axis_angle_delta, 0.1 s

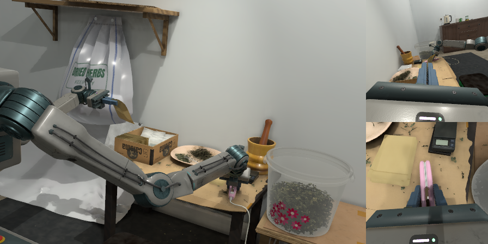R 754 -609 19, 59 13 -80, 22 -98 0, 28. L 759 -18 258, 0 -100 -1, -97 0 -26, 2. Camera -548 -956 623, 88 40 -26, 44 -90 9

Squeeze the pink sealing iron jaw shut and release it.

right position: 0.0 0.0 0.0; gripper: 1.8
left gripper: 0.0
